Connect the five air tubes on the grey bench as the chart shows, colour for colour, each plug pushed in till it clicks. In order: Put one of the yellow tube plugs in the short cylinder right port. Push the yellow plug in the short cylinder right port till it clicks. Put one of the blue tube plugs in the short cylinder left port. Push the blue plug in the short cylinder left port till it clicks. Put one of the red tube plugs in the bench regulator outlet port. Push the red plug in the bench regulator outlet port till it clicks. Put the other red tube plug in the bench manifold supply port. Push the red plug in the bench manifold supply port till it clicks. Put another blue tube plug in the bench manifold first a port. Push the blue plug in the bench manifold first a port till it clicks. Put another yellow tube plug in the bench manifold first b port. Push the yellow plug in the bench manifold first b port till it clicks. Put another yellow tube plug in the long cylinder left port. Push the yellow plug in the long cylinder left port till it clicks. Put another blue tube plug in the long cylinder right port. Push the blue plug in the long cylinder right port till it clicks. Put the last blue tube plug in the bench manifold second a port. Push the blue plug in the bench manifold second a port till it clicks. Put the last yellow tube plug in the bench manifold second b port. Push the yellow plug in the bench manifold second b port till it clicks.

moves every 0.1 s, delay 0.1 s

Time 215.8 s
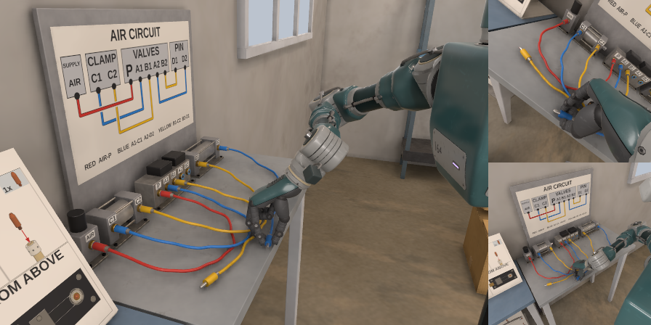C522 R509606419497599486402500518009t515529624i525553626m506554624r490541563l479539557e557558503

Rl500500498
R502499499501500499500r500500497l500500498
R502492499r500500497l500500498
R500482503500504500500
R496473509498510500500r500501498l500501498e497485504
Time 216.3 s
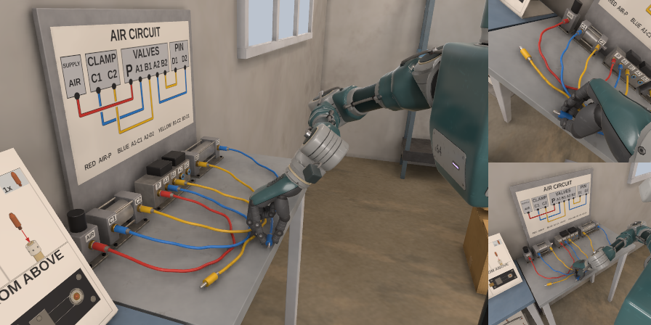C522 R510605419498599487402501518009t514530624i524553626m506554624r490541559l479540554e556558503

R491475516497515499500e500485506
R487483521497517499500e504489506
R486490524497518498500m500491495r499501498l500501499
R486494524497518499500
R487496523497518499500
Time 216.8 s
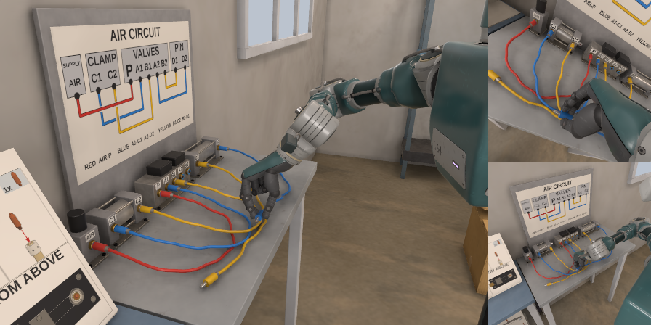C522 R504595429496598482410504543009t514530624i524553626m506554624r490542557l479541552e557552506

R488498521497518499500
R488498521497519499500
R489497520497519499500
R489497520497518499500
R489498520497518499500
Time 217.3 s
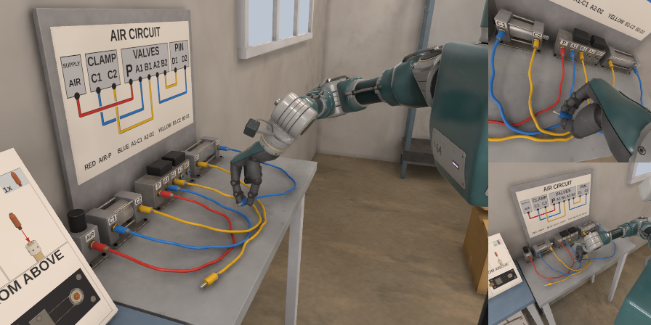C522 R496593441492597478430510570009t514530624i524552626m507554624r490542556l478542551e559551507

R489498519498518499500
R489497519498518499500e498496501
R489497519497519499500
R489497519497519499500
R489497519497518499500t504523492i497487494r500501500l500500499
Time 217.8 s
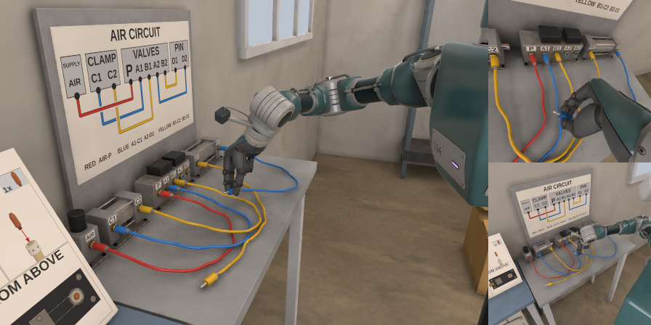C522 R490592452486596476458517589009t514530624i524552626m507554624r490542556l478542551e558550507

R489497520497518499500
R489498520497518499500
R488499520497518499500
R487501520497518499500
R486502520497519499500
